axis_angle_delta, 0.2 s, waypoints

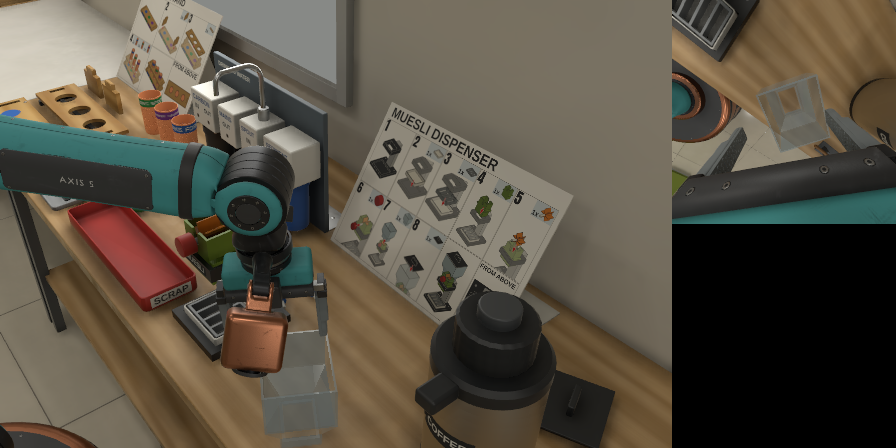R 523 -317 183, 7 -1 -100, 88 -47 6, 110. Base. Camera 245 -946 835, 42 71 -57, 86 -51 0

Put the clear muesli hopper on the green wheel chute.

position: 1.4 -2.2 -1.9; rotation: 0.09 0.61 0.79 6.3
base: 0.0 0.0 0.0
